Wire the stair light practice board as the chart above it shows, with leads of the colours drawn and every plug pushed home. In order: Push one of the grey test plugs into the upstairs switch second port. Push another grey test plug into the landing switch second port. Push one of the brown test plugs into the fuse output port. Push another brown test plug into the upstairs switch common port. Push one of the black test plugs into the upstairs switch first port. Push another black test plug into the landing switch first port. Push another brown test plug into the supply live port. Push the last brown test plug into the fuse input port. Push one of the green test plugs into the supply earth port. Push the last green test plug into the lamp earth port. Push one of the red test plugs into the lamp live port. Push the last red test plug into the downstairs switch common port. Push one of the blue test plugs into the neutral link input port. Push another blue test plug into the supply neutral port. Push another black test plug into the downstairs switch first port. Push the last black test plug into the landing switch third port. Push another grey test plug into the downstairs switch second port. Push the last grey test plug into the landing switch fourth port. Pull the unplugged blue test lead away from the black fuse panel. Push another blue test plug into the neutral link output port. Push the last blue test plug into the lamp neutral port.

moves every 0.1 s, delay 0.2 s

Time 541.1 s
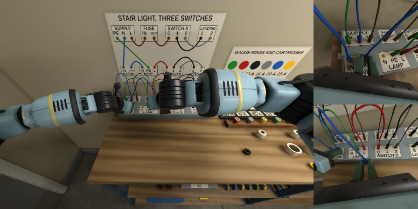C542 R501581341487575565598501518013e585537296 L462603363524570567594500466013e386553283 E500542

L500503500
L500499500
hold
hold
hold
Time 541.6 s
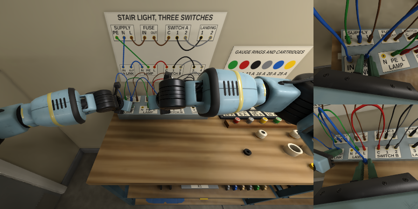C542 R501581340487575565598501518013e585537295 L462603362524572565594500467013e386552282 E500542

hold
L500499500500500500510
L500499500500500500507
hold
hold
L499499498
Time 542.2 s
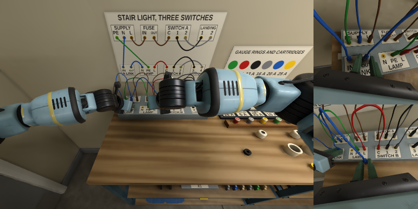C542 R501581341487575565598501518013e585537295 L462602362524572565594500466020e386552283 E500542

L499497496
L497492493
L496487490
R497500501 L494481485499500500504
R493502504e492497502 L493476480499501500500e486485490
